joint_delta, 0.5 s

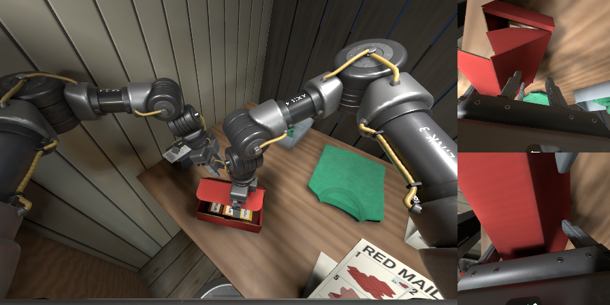R joints 102 2 -110 117 -68 0 125, 401 -36 154, 3 -1 -100, 98 -21 3, 110. L joints 94 22 -100 102 -58 11 70, 498 38 191, -8 -42 -91, 98 -21 1, 50. Torso joints 856. Base. Head 0 48. Camera 129 1 671, 67 0 -74, 0 -100 0

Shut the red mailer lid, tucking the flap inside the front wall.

R509504526517500540517500 L480507495523507475505500 B500500500
